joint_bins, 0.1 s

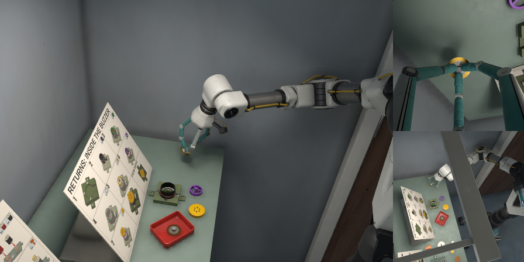R joints 38 52 -50 106 44 -83 -3, 614 -347 876, 31 -8 -95, 67 72 16, 8, tips 0 -10 199, 10 6 199, -8 5 199. Torso joints 436. Base. Camera 307 753 1749, 20 -80 -57, -95 -30 8

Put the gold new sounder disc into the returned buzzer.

130 123 125 130 126 126 125 0 128 128 128 128 128 128 128 128 128 128 128 128 128
